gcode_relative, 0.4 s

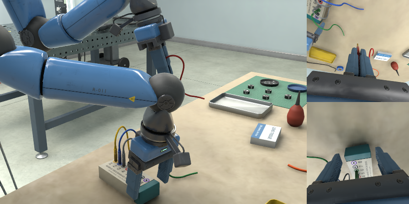R 556 -71 44, -16 13 -98, -63 -77 0, 78. L 568 120 239, 31 -2 -95, 25 97 6, 7. Base. Camera 657 -722 482, -13 93 -36, 99 14 0

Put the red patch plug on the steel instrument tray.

T1 G91 G1 X3.3 Y-1.4 Z74.8
T2 G91 G1 X47.4 Y100.1 Z-5.0 A-1.5 B-7.1 C17.2 S0.0
